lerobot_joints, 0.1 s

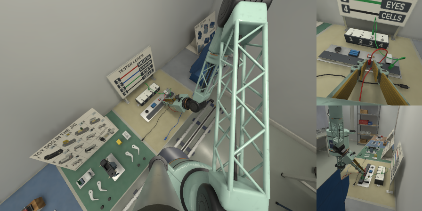R joints -33 70 137 -45 -60 -26, 392 484 63, -6 70 -71, 100 8 0, 27. Torso joints 334. Base. Head 42 66. Camera 24 250 940, 30 27 -91, 67 -74 0
{"j1.pos": -33.0, "j2.pos": 69.7, "j3.pos": 136.6, "j4.pos": -45.2, "j5.pos": -60.4, "j6.pos": -26.4, "grip.pos": 15, "t1.pos": 334.5, "forward.pos": 0.0, "left.pos": 0.0, "turn_left.pos": 0.0, "pan.pos": 42.0, "tilt.pos": 66.1}

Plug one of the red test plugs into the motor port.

{"j1.pos": -31.6, "j2.pos": 68.7, "j3.pos": 138.0, "j4.pos": -46.0, "j5.pos": -60.3, "j6.pos": -27.3, "grip.pos": 16, "t1.pos": 334.4, "forward.pos": 0.0, "left.pos": 0.0, "turn_left.pos": 0.0, "pan.pos": 41.8, "tilt.pos": 65.9}
